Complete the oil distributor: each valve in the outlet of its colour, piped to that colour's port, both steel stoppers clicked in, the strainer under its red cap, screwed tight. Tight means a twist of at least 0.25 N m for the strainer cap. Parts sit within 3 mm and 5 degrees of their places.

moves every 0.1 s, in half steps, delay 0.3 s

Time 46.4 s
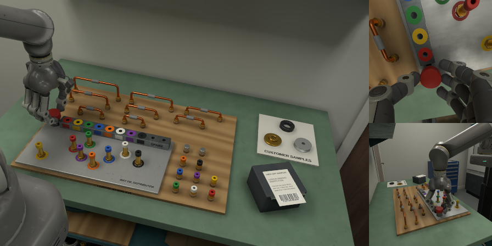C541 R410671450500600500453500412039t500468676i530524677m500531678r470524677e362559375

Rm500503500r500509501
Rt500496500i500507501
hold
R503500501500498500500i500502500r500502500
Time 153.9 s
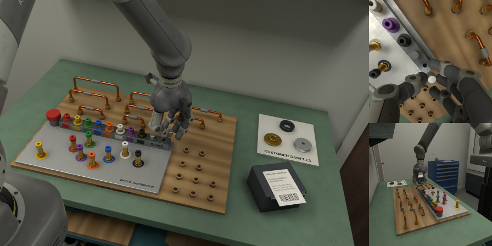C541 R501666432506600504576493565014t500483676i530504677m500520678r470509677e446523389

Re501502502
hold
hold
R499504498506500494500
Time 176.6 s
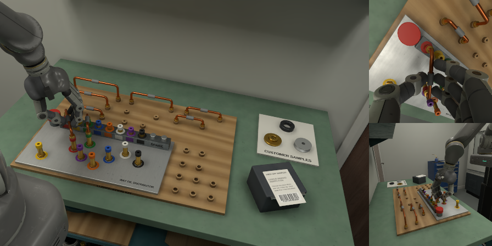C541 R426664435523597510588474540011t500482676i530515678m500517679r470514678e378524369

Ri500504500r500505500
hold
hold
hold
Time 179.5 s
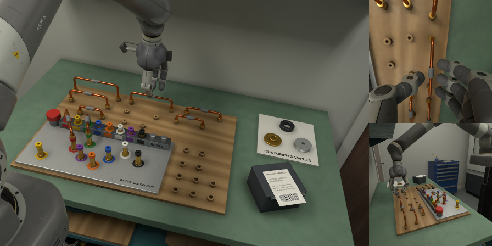C541 R485665482501600504520495598022t500477676i530521678m500521679r470521678e445547403

hold
R500500500
R499508498
R499514498
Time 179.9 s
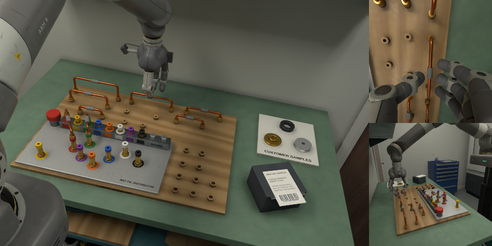C541 R485665483501600505519495598022t500477676i530521678m500521679r470521678e445548403

R500518500
R500520500
R500518500
R500514500t500505499i500496500m500495499r500496500
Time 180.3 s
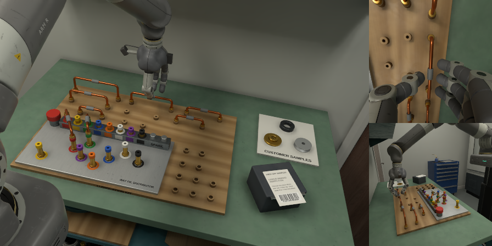C541 R485667483501600505520495598022t500477676i530521678m500521679r470521678e445548403

R500508500t500506499m500494499r500495500
Ri500496500r500495500
Rt500505500i500495500m500495500r500495500
Rt500504500m500496500r500495500
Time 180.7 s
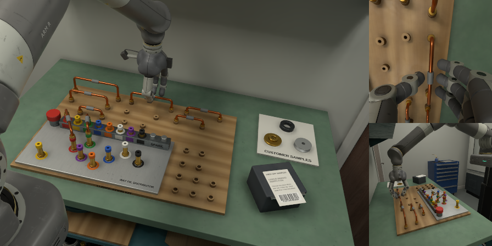C541 R485671483501600505520495598021t500477676i530520678m500521678r470521678e445551404

Rt500499500i500496500m500501500r500495500
Ri500495500r500495500
Rr500499500
Ri500495500
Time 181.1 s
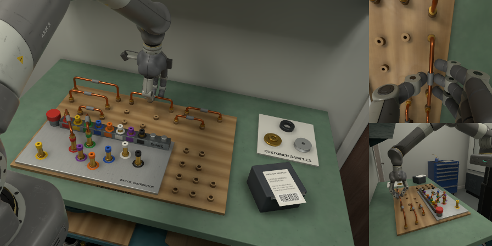C541 R485671483501600505520495598010t500482676i530514678m500516678r470514678e445551404

Rt500505499i500500499m500498500r500498499
Rt500509497i500499499m500496499r500495498
Rt500512496i500497498m500494499r500494498
R500498500t500510496
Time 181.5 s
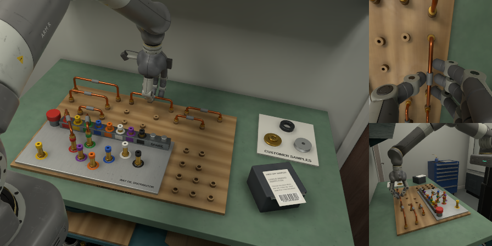C541 R485671483501600505520495598014t500480676i530511678m500517678r470512679e445551404

R500492500i500495498m500496499r500493498
R500482500
R499470498m500496498
R494464494500496500500
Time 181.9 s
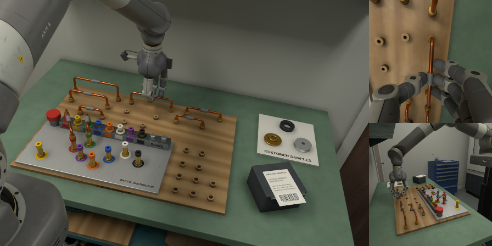C541 R485671483501600505520495598009t500483676i530512678m500515678r470512678e445551404

R481464483500490500500e482460487
R467468473500482500500e474450482
R448470460500472500500
R435470449500466500500
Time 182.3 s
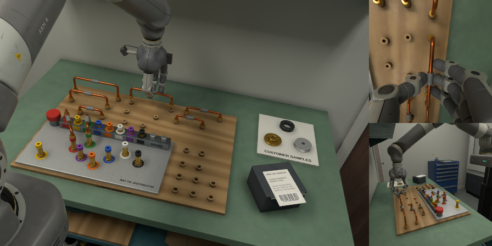C541 R484664482501600505517495598009t500483675i530512678m500515678r470511679e443544402

R432466442498464501500
R427466442498460501500
R427466442498460501500
R426466440497460499500
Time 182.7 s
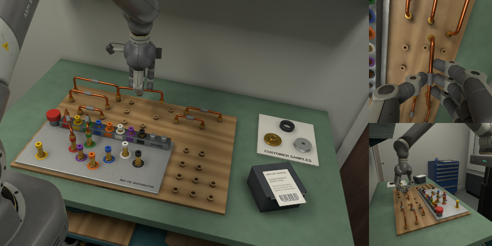C541 R472658472500600506495494600008t500483675i530512678m500515678r470511679e437528394

R428466439497460499500
R426468440498460501500
R428474439498460501500
R428482439498460501500
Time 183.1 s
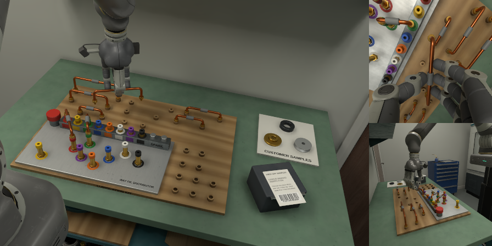C541 R456650459498600506465494593008t500483675i530512678m500515678r470511679e432514383

R426498440498460501500
R426514440497460499500e477482474
R431522444497464499500e476490481
R438522449498468501500e484492488
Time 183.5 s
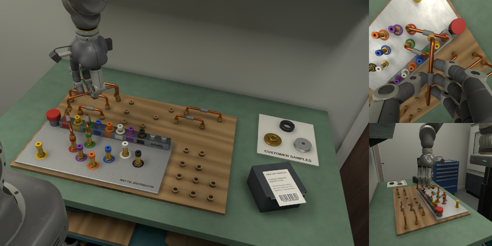C541 R439645445496600505438494578008t500483675i530512678m500515678r470511679e429505373

R453522460500474500500
R466520471500480500500
R480518484498488501500
R489516492
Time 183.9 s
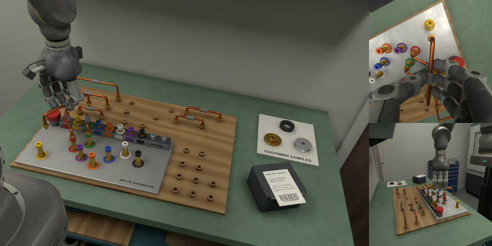C541 R426650434496600503420495560008t500483675i530512678m500515678r470511679e426503370

hold
hold
hold
R502508499502498504500
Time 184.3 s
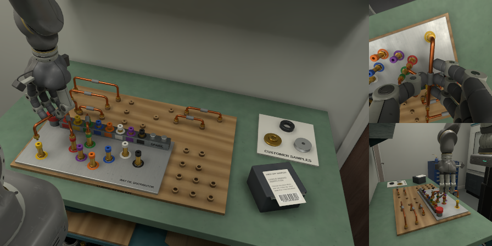C541 R421654430496600503415495552008t500483675i530512678m500515678r470511679e424504371

R503518501506496506500
R502516499
R500508500
R497508499
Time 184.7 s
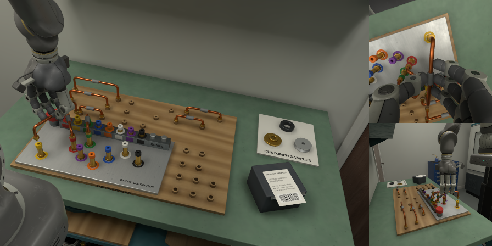C541 R421655430495600503415494551008t500483675i530512678m500515678r470511679e425504372

R500508500
hold
hold
hold
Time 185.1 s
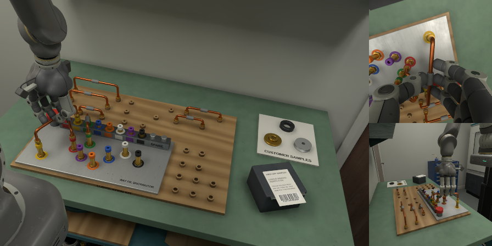C541 R421658430493600505414491550008t500483675i530512678m500515678r470511679e427506373

R500504500
R500506500
R500506500
R500504500t500506498m500497499r500495498
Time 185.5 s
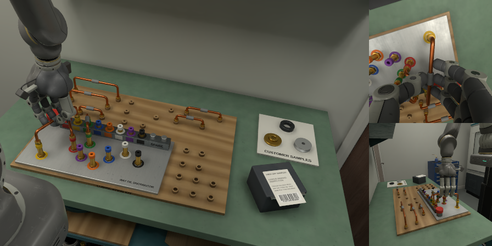C541 R421658430493600505414491551008t500483675i530512678m500515678r470511679e427506374

Rt500502499i500499499m500499499r500498499
R502502499t500499500i500501500m500501500r500501500
Rt500498500i500502500m500502500r500502500
Rt500497500i500503500m500504500r500504500
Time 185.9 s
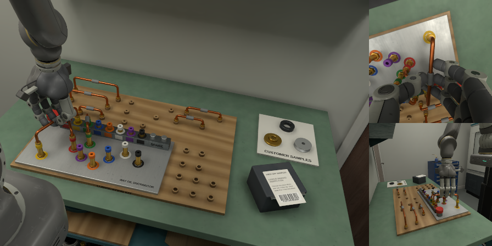C541 R421660430493600505414491550009t500483676i530512678m500515678r470511679e427507375

Rt500496500i500504500m500505500r500504500
Rt500495500i500507500m500505500r500508500
Rt500497500m500502500
hold
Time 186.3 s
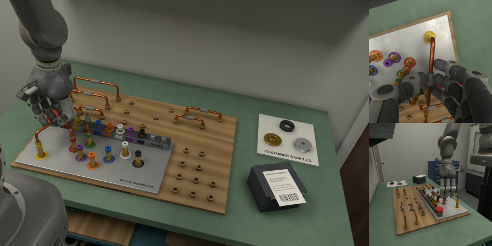C541 R421660430493600505414491551014t500480676i530515678m500517678r470514679e427507375

hold
R500498500r500500499
R500490500
R500480500
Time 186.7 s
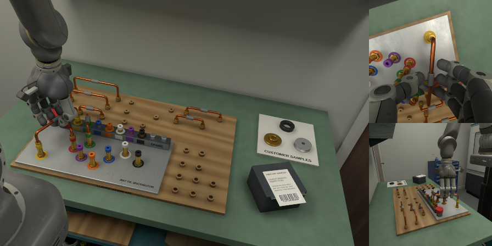C541 R421660430493600505414491551021t500477676i530521678m500521678r470521679e427507375

R503470501
R511466503500502500500
R531470511500510500500
R552480520498516501500
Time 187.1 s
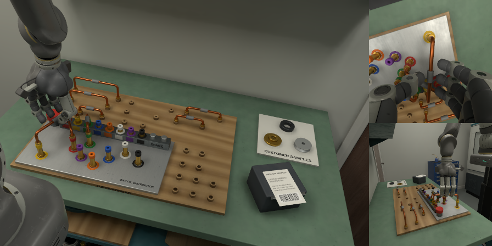C541 R421657430493600505414491550020t500477676i530521678m500521678r470521678e427505373

R574494530498524501500
R590508535499528498500
R596514539499530498500
R598514538500532500500
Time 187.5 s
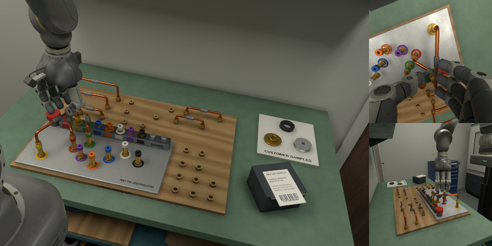C541 R432651434493600505421491561020t500477676i530521678m500521678r470521678e431504371

R598514538500532500500
R601514538500532500500e527532533
R599514539499532498500e527536533
R596514539501530497500e531538531
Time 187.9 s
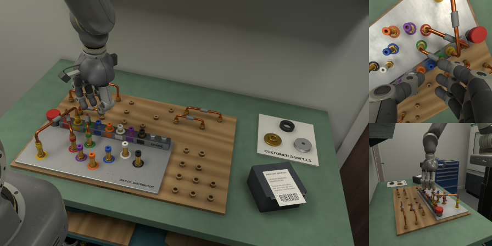C541 R454654443495600506438492578020t500477676i530521678m500521678r470521678e439509378

R601514538502530499500e533540532
R600514537500532500500e536544533
R598516538500532500500
R596516539501532497500
